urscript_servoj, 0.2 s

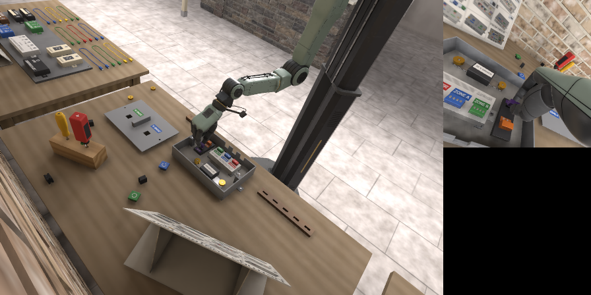R joints -31 2 91 7 -52 -10, 517 303 62, 6 5 -100, 78 62 8, 0, tips 19 44 148, 22 69 150, 8 54 76, -13 52 67. Torso joints 831. Base. Camera 581 1076 835, -14 -69 -71, -99 2 17
servoj([-0.5333, 0.0317, 1.5957, 0.1144, -0.9081, -0.1738])
rq_move(255)
set_thumb([0.019, 0.044, 0.148])
set_index([0.022, 0.069, 0.150])
set_middle([0.008, 0.054, 0.076])
set_ring([-0.013, 0.052, 0.067])
set_torso([0.831])
set_base([0.000, 0.000, 0.0000])

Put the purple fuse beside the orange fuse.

servoj([-0.5332, 0.0328, 1.5909, 0.1148, -0.9048, -0.1742])
set_thumb([0.021, 0.059, 0.144])
set_index([0.024, 0.054, 0.145])
set_base([0.000, 0.000, -0.0001])
